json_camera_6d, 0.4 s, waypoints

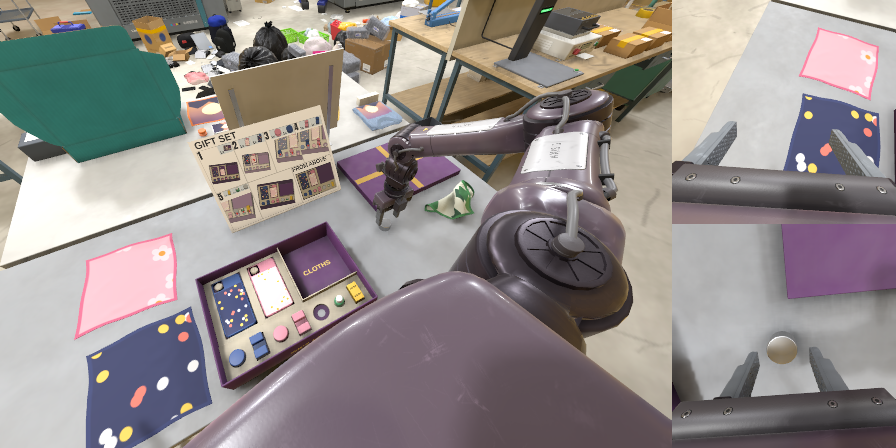R 169 -22 826, -1 60 80, 87 -39 30, 59. L -539 333 329, -42 7 90, 75 -53 40, 110. Base. Head -41 53. Camera 701, 0 -60 -80
{"right": {"position": [0.169, -0.022, 0.826], "rotation": [-0.488, -0.702, 0.518, 0.873, -0.387, 0.297], "gripper": 0.059}, "left": {"position": [-0.539, 0.333, 0.329], "rotation": [-0.504, -0.847, -0.170, 0.752, -0.527, 0.396], "gripper": 0.110}, "base": [0.000, 0.000, 0.000], "head": [-0.718, 0.927]}

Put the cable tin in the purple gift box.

{"right": {"position": [0.167, -0.008, 0.842], "rotation": [-0.485, -0.701, 0.523, 0.875, -0.386, 0.293], "gripper": 0.056}, "left": {"position": [-0.539, 0.333, 0.329], "rotation": [-0.504, -0.847, -0.170, 0.752, -0.527, 0.396], "gripper": 0.110}, "base": [0.000, 0.000, 0.000], "head": [-0.718, 0.927]}
